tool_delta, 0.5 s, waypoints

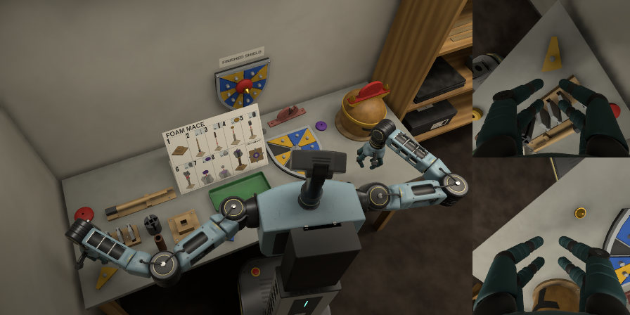R 545 1380 902, 0 100 0, -98 0 22, 22, tips 19 -19 131, 19 19 131, -19 19 131, -19 -19 131. L -498 1380 500, 2 100 1, -94 1 33, 21, tips 19 19 131, 19 -19 131, -19 -19 131, -19 19 131. Base. Camera 1515, 0 83 56, 100 0 0

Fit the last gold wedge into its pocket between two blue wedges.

R500500500500500500501i500500500m500500500r500501500 L521504607499501485499i500500500m500500500r500500500 B500500500
